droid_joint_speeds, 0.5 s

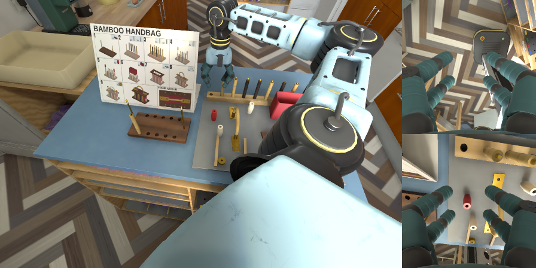R joints 96 92 -94 97 -89 91 -35, 397 -510 151, 0 1 -100, -76 -65 0, 40, tips 19 -28 131, 19 28 131, -19 28 131, -19 -28 131. L joints 155 67 -118 116 -54 109 -41, 343 279 370, 0 0 -100, 0 -100 0, 40, tips 19 28 131, 19 -28 131, -19 -28 131, -19 28 131. Torso joints 758. Base. Head -51 54. Camera 99 -58 568, 37 -45 -81, -77 -63 0

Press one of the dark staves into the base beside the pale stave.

[0.17, 0.37, -0.12, -0.22, -0.09, 0.04, -0.94, 0.64, 0.000, 0.000, 0.000, 0.000, 0.000, 0.000, 0.000, 0.000, 0.000, 0.000, 0.000, 0.000, -0.03, 0.00, 0.02, 0.00, -0.01, 0.00, 0.00, 0.64, 0.000, 0.000, 0.000, 0.000, 0.000, 0.000, 0.000, 0.000, 0.000, 0.000, 0.000, 0.000, 0.001, 0.000, 0.000, 0.000, 0.00, 0.00]
